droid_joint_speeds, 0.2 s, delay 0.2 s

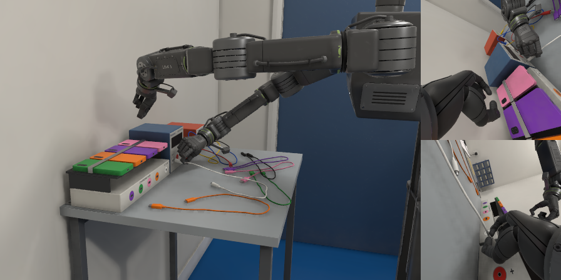R joints 65 35 -105 54 15 37 24, 624 -143 855, 56 36 -75, 1 90 44, 0, tips 17 31 89, 17 46 90, 6 37 53, -8 36 48, -19 35 43. L joints 85 3 -93 37 105 -42 -59, 710 -27 1024, 42 8 -90, -20 98 0, 6, tips 14 -26 90, 15 -52 91, 5 -36 62, -8 -34 56, -18 -33 50. Torso joints 783. Base. Camera 177 1079 1255, 26 -93 -24, -96 -27 1

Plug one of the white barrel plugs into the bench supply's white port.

[-0.01, 0.01, 0.00, -0.01, 0.00, 0.02, -0.01, 1.00, 0.000, 0.000, 0.000, 0.000, 0.000, 0.000, 0.000, 0.000, 0.000, 0.000, 0.000, 0.000, 0.000, 0.000, 0.000, 0.00, -0.01, 0.00, -0.02, 0.00, 0.00, -0.01, 0.92, 0.000, 0.000, 0.000, 0.000, 0.000, 0.000, 0.000, 0.000, 0.000, 0.000, 0.000, 0.000, 0.000, 0.000, 0.000, 0.000, 0.000, 0.000, 0.00]
